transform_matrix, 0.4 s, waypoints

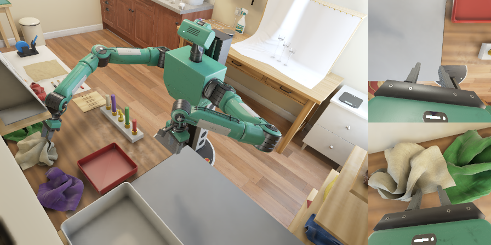R 872 -187 822, 45 1 -89, 1 -100 0, 41. L 503 333 972, 1 0 -100, -17 -99 0, 48. Base. Camera 1012 760 1727, -58 -46 -67, -71 69 14
right matrix: 0.894 0.008 0.448 0.872 0.005 -1.000 0.008 -0.187 0.448 -0.005 -0.894 0.822; gripper: 0.041
left matrix: 0.986 -0.169 0.005 0.503 -0.169 -0.986 -0.003 0.333 0.006 0.002 -1.000 0.972; gripper: 0.048
base: 0.000 0.000 0.000

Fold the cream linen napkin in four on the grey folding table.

right matrix: 0.893 0.007 0.449 0.872 0.004 -1.000 0.008 -0.187 0.449 -0.006 -0.893 0.813
left matrix: 0.986 -0.169 0.006 0.503 -0.169 -0.986 -0.003 0.333 0.006 0.002 -1.000 0.973
